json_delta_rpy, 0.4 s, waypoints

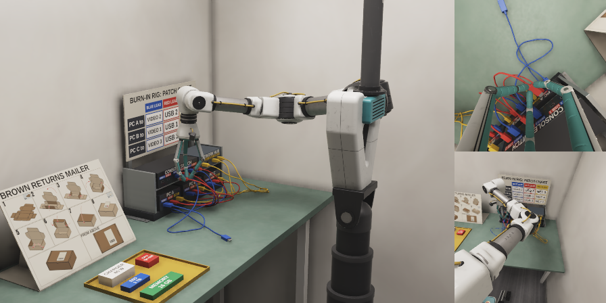R 671 -114 160, 4 2 -100, 96 26 4, 10, tips 0 -10 199, 15 6 202, -8 3 200. Base. Camera -510 1583 781, 50 -83 -25, -86 -51 0

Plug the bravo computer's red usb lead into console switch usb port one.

{"arm": {"position": {"x": 34.4, "y": 1.5, "z": -11.0}, "rotation": {"roll": -0.3, "pitch": -0.8, "yaw": -1.6}, "grip": 0.00, "thumb": {"thumb_x": 0.0, "thumb_y": 4.5, "thumb_z": -1.6}, "index": {"index_x": -24.5, "index_y": -8.1, "index_z": -8.8}, "middle": {"middle_x": 20.6, "middle_y": -2.8, "middle_z": -7.6}}, "base": {"forward": 0.0, "left": -0.1, "turn_left": 0.0}}
